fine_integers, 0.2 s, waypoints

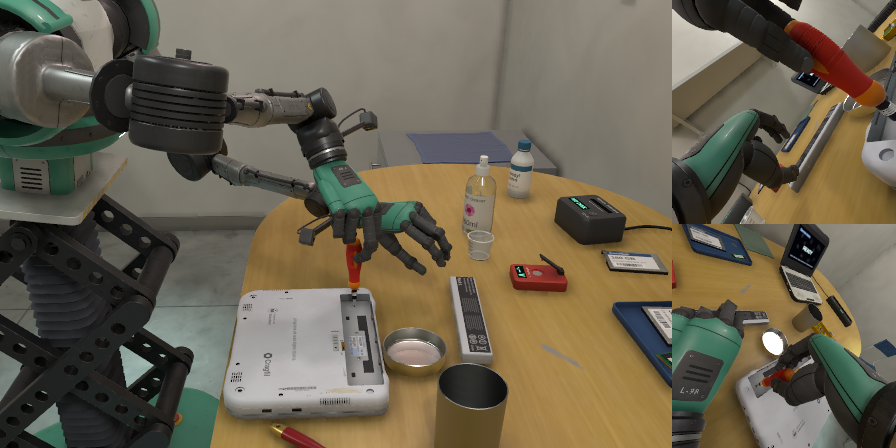R 494 -167 124, -2 -1 -100, 57 -82 0, 13, tips 19 33 123, 23 58 125, 5 62 124, -10 43 56, -22 42 51. L 618 -115 70, 68 -27 -69, -45 59 -67, 44, tips 15 -17 124, 23 -76 125, 6 -76 125, -10 -40 66, -22 -39 59. Camera 439 -1012 574, 2 90 -43, 100 -3 0
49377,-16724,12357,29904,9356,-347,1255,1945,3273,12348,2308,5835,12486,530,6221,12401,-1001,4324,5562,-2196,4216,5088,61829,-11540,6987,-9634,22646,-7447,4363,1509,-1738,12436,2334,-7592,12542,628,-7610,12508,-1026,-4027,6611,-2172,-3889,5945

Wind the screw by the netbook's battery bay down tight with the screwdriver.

49296,-16736,12619,26994,15979,-268,47,1840,5775,11336,2170,5212,12262,503,4373,11462,-1011,4341,5544,-2157,4219,5097,61803,-11556,6994,-9634,22640,-7443,4398,1536,-1697,12435,2334,-7560,12535,625,-7614,12504,-1029,-4032,6606,-2146,-3887,5955
